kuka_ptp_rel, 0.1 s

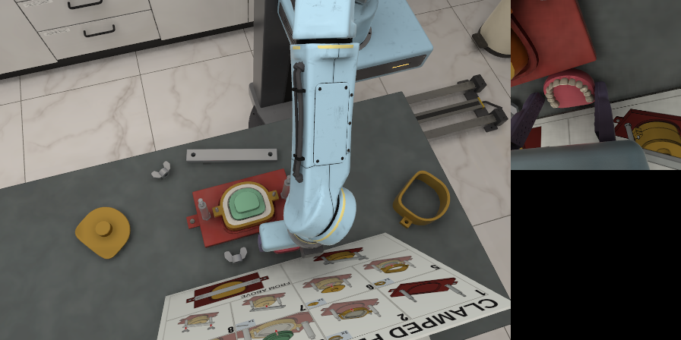R joints 42 46 21 89 -35 58 -23, 562 -277 14, -1 0 -100, 11 99 0, 67. Torso joints 502. Camera 688 -409 708, -38 12 -92, 27 96 1

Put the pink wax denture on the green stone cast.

PTP_REL {A1 0.02, A2 0.03, A3 0.00, A4 -0.05, A5 0.01, A6 0.04, A7 -0.03}
GRIP(50.0)
